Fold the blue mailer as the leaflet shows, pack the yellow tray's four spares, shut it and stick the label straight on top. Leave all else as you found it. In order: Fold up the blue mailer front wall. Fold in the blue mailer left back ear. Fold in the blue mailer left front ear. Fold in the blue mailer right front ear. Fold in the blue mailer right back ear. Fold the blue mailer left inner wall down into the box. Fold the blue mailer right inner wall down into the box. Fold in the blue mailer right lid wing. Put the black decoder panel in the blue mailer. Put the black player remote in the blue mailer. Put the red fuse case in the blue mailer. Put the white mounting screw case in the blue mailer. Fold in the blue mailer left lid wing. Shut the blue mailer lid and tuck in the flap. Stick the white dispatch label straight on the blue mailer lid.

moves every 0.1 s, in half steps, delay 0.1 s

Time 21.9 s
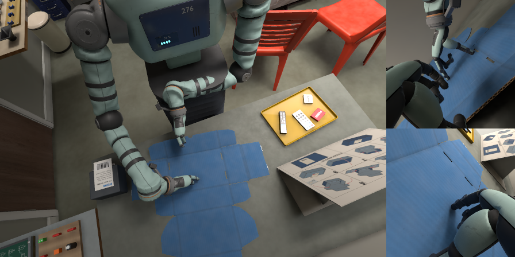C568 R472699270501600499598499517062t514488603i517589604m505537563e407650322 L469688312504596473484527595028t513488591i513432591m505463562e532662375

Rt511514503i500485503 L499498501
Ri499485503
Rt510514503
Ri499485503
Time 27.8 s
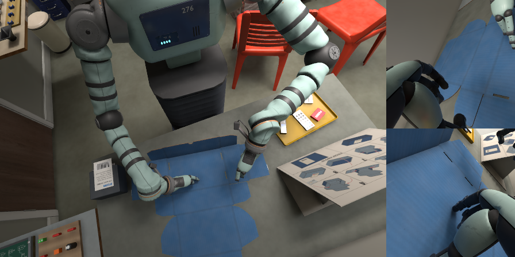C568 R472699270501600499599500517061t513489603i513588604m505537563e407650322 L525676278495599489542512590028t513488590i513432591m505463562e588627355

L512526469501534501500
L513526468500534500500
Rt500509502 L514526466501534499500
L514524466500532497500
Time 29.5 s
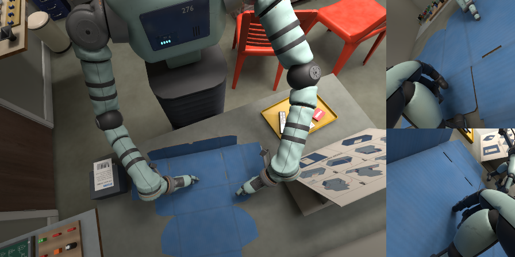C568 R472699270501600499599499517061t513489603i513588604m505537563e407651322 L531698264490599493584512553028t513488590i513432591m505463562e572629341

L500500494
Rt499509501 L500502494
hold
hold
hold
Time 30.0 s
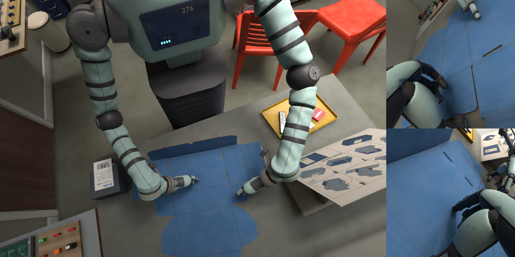C568 R472699270500600499599500517061t513489603i513588604m505537563e407650322 L531698263490599493584512554028t513488590i513432591m505463562e572630341

Rt499508501
Rt499507501
hold
Rt499506501 L496508496
Rt499506500 L490520493501500501500
L490518493
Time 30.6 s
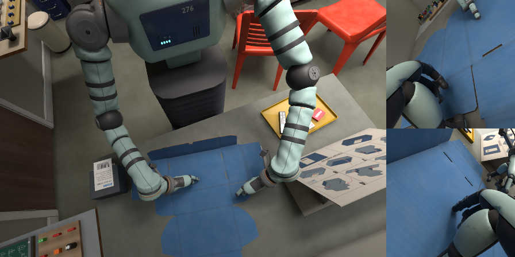C568 R472699270501600499599500517061t513488602i513588604m505537563e407650322 L530699263490599493584512553028t513488590i513432591m505463562e571630340

L490510496
Ri500486503 L490504496
Rt498507501 L489500494
L487500496
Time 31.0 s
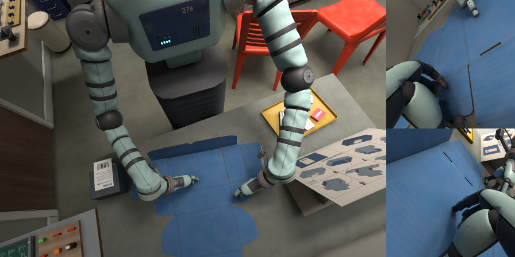C568 R472699271501600499599499517062t513488601i513588604m505537563e407651322 L529701262490599493584512554029t512489591i513432591m505463562e568631339

Rt498508502 L486500494t501498500
Rt499509502
Lt503496499
L490498496t503495499
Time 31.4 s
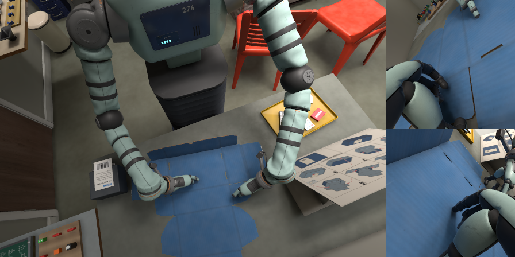C568 R472699271501600500599499517062t512487601i512587604m505537563e407651322 L528701262490599494584512554031t511492591i513432591m505463562e568631339

Rt499510503 L487492496499500504500t503495498
Rt499511503 L487482496496498507500t503494498
L487474496494498511500
L484470496491500517500t504493497e515500513
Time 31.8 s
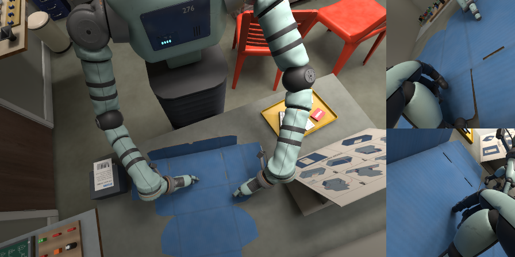C568 R473699271501600500599499517062t513487602i513587604m505537563e407651322 L528699262488599492583515553031t511492592i513432591m505463562e569631340

L482466496490500518500t504492496e515504516
Rt499512502 L475466494493500513500e511502511
L466468491
Ri501487503 L460474491
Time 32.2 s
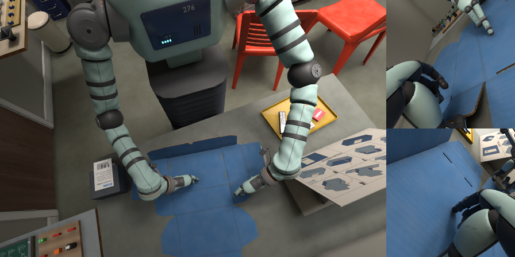C568 R473699271501600499599499517062t512487602i512587604m505537563e407650322 L527691262478596486581526552028t513488590i513432591m505463562e574631343

Rt500511502 L462480490
Rt500510502i502487503 L482488493
L506496497t501502500
L530508502t500503501
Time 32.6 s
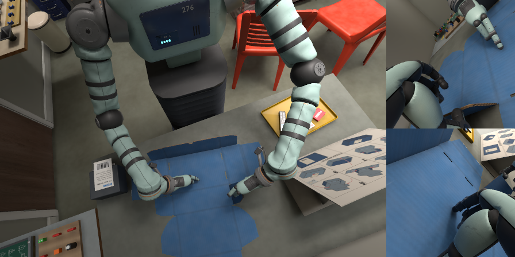C568 R472699271500600499599500517061t512489602i513588604m505537563e407650322 L521685261477596486581527552023t515483588i513432591m505463562e575628341

L544524505t498505502
Rt499509502 L538548502
L524568496t498503501
Rt499508501 L503558494
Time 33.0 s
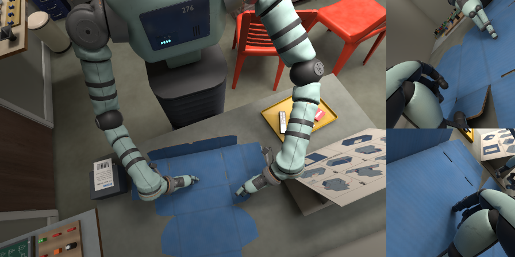C568 R472699270500600499599500517061t513488602i513588604m505537563e407650322 L529691262477596485581528552027t514487590i513432591m505463562e574631344

L483530494
L477504494
Ri500486503 L479488493
Rt499507501 L479472493
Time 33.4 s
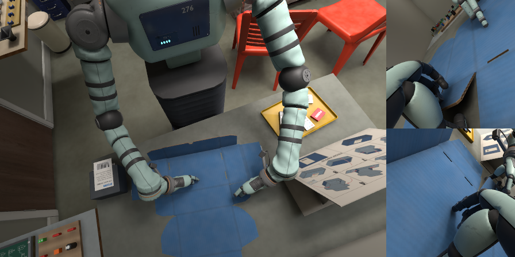C568 R472699270500600499599500517061t513488602i513588604m505537563e408650322 L527699262477596486581527552028t513489590i513432591m505463562e568635343

L479460493e523478495
L470456493e521474490
Rt499507501 L460458491e510476487
L451464490e497480483
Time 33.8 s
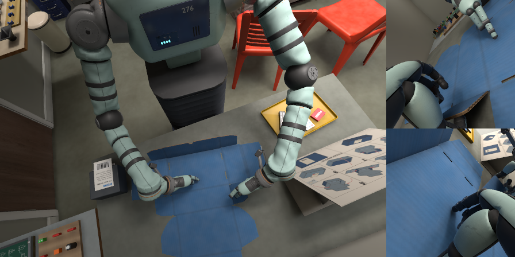C568 R472699270501600499599500517061t513488602i513588604m505537563e407651322 L522691261477596485581527552028t513489591i513432591m505463562e572631341

L445476487e485484481
L442490487
L442502487
L460506491
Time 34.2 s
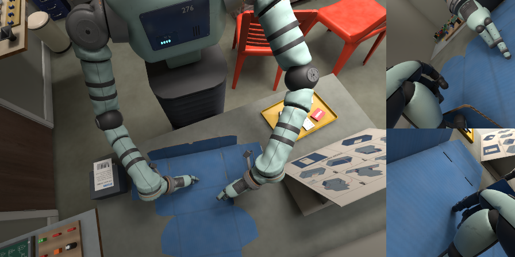C568 R472699270501600499599500517061t513488602i513588604m505537563e407650322 L510686259477596485581527552029t513489591i513432591m505463562e568628337

hold
Ri500486503 Lt500499500
hold
hold
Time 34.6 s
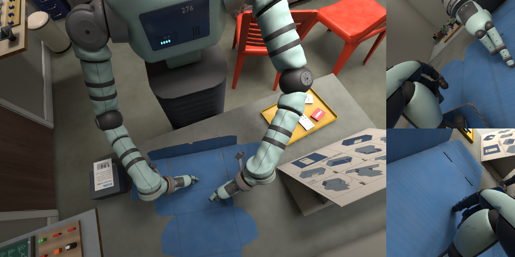C568 R472699270501600499599500517061t513488602i513588604m505537563e408650322 L505686258477596486581527552028t513489591i513432591m505463562e565628335

L482510493
L465522490
L460528491
Rt499508502 L465532493
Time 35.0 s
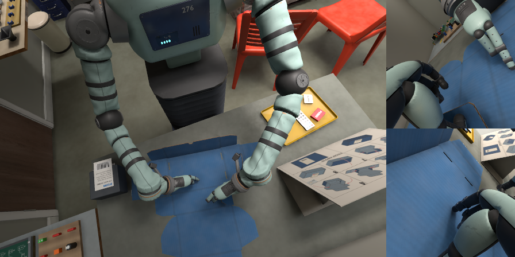C568 R472699270501600499599500517061t513488602i513588604m505537563e407650322 L501689257477596486581527552028t513488591i513432591m505463562e561629334

L473534493
L482534493
L489532494
L493526496
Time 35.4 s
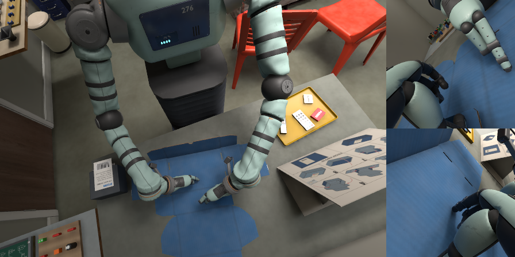C568 R472699271501600499599499517061t513488602i513587604m505537563e408650322 L495696256477596486581527552028t513488591i513432591m505463562e551633334

L496514496t501500499
Rt499508501 L497512497t501500500
Rt500508501 L500498497t501501500
L506482497
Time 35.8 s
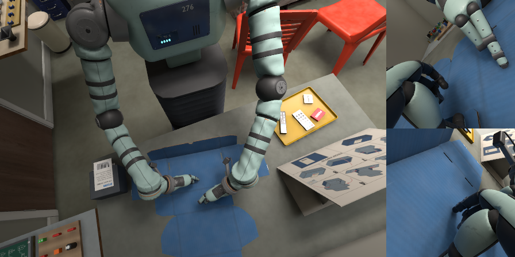C568 R472699271501600499599499517061t512488602i512587604m505537563e408650322 L495698256478596486581527552027t513487590i513432591m505463562e548633333

L517466500
Rt499507501 L525460503t500501500e555480502
L534464506e552478505
L538470505e548484509
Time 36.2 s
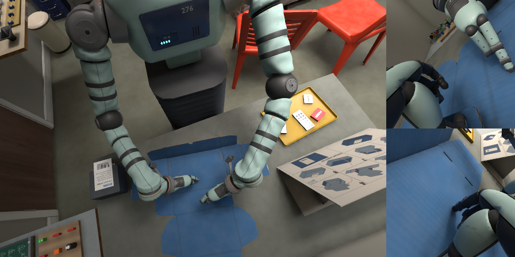C568 R472699270500600499599500517061t513488602i513588604m505537563e407650322 L498692256477596485581527552028t514488590i513432591m505463562e557631334

L540478503e539490512
L540488503e532496513
L537494503e525498514
L534498503e520500514
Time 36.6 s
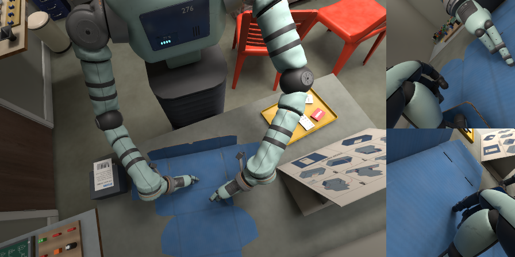C568 R472699270500600499599500517061t513488602i513588604m505537563e407650322 L507686258477596485581527552029t514489590i513432591m505463562e566628336

L530502502e515502513
L525504500e513502510
Rt499508502 L521494502500502500500e514494506
L517478503501506499500e520484503
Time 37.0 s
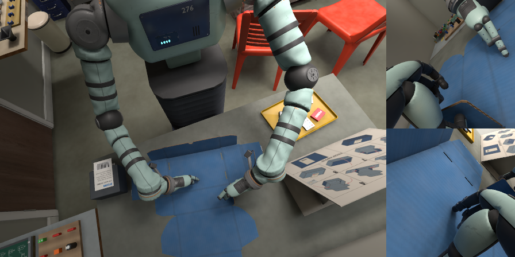C568 R472699271500600499599500517061t513488602i513588604m505537563e407650322 L513687259477596485581527552029t514489590i513432591m505463562e570628338

L525468512501512496500
L535468524503516494500
L548482537504518493500
L558500550504520493500
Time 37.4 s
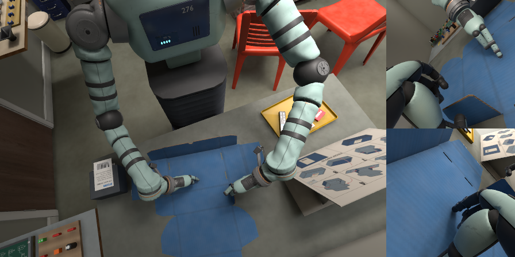C568 R472699271501600500599499517061t513488602i513587604m505537563e407650322 L519680263478597488586525545029t514489590i513432591m505463562e577624340

L563514559504520493500
L564524563504520493500
L564528566504522493500
L563530564506522492500e534496540
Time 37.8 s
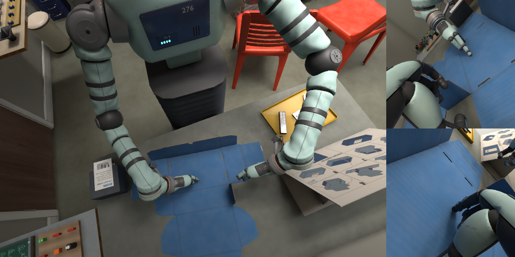C568 R472699271501600499599499517061t513488602i513587604m505537563e407650322 L533683276483598492593519533029t514489590i513432591m505463562e586624349

Rt499507501 L559534557504518493500e525496534
Rt500507501 L549538547504516496500
L532542530504510496500
L515544516503506497500
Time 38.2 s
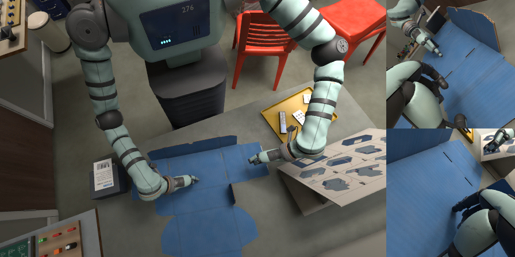C568 R472699271501600499599499517061t513488602i513587604m505537563e408650322 L546690290486599497597514520029t514489590i513432591m505463562e592624357

L506534506
L501522499
L499512496
hold
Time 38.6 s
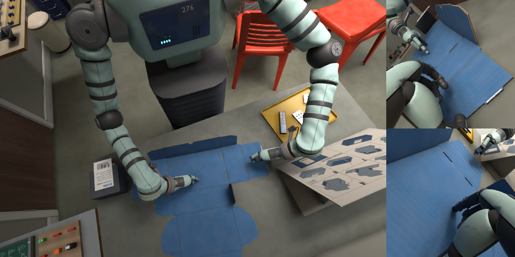C568 R472699271501600499599499517061t513488602i513587604m505537563e408650322 L548698292487599498598513517029t514489590i513432591m505463562e590628358

hold
hold
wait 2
L497512497500500497500
R494528500 L494522494
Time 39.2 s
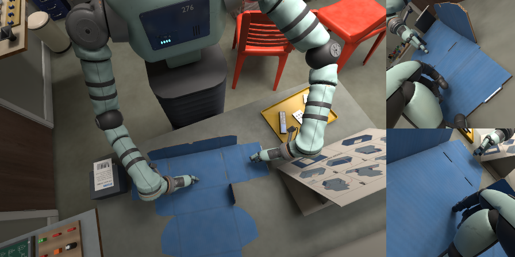C568 R472699271501600499599499517061t513488602i513587604m505537563e408650322 L548698292487599498598513517029t514489590i513432591m505463562e589628358

R493528501 L492516494
L490506496500502500500
R494528503 L487502496
R497528503 L484500496t499500500
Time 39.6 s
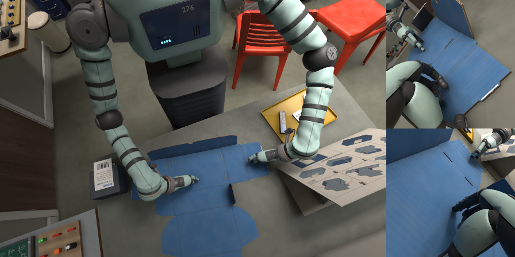C568 R472699271501600499599500517061t513488602i513588604m505537563e407650322 L547701292488599498598512517029t514489590i513432591m505463562e588630357

L484500496t499499500
R499528501 L484500496t499497500
Rt501507501
L487502496t499495499
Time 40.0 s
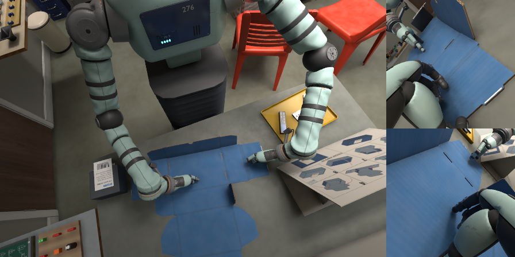C568 R473699271501600499599499517061t512488602i512587604m505537563e407650322 L546701292489599498598511517032t513492591i513432591m505463562e587629357

Lt499494498
Ri502488502 L487500496t499493498
L486496494500500503500t499492498
Rt502508502 L484490496500500506500
R496528501 L484480496498500510500t498491496
